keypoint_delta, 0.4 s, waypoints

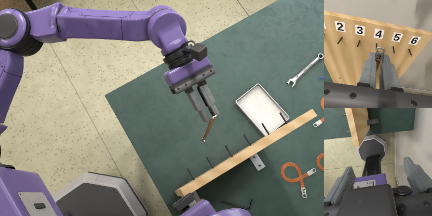R 59 544 -58, 0 100 0, 58 0 -82, 94. L 96 691 170, 47 35 -81, -87 0 -50, 13. Camera 1094, -1 97 26, 100 1 0

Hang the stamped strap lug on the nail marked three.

R500500500 L550544494513499507490499494
